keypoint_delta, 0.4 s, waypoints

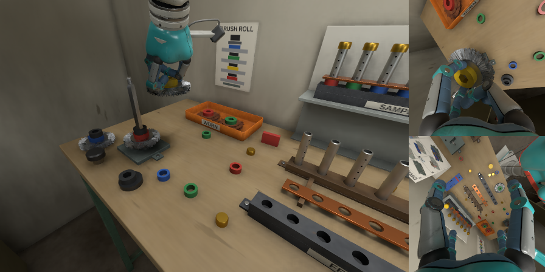R 369 -251 30, 0 100 0, -89 0 46, 126, tips 0 -73 123, 72 0 123, 0 72 123, -72 0 123. L -74 106 388, -15 90 41, 87 31 -37, 0, tips 0 -23 85, 33 0 127, 0 -34 126, -19 0 91. Base. Head 28 31. Camera 308, 0 52 85, 100 0 0

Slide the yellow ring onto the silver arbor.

R500500500r500500500 L421446517502500500502500500t500499500i488500498m501511498r500500500 B500500500 E499500
